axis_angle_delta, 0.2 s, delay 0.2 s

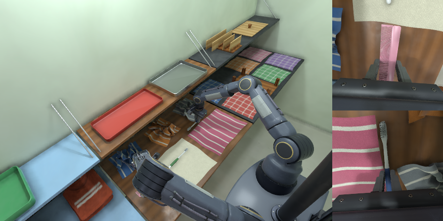R 620 -300 41, 6 0 -100, 100 0 6, 13. L 523 240 74, 0 0 -100, -100 0 0, 39. Base. Camera 80 439 1013, 55 -47 -69, -71 -69 -10

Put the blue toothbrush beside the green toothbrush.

right position: -2.1 4.5 0.8; rotation: 0.20 0.98 0.03 1.3; gripper: 1.0
left position: 0.0 0.0 0.0; gripper: 3.6
base: 0.0 0.0 0.0
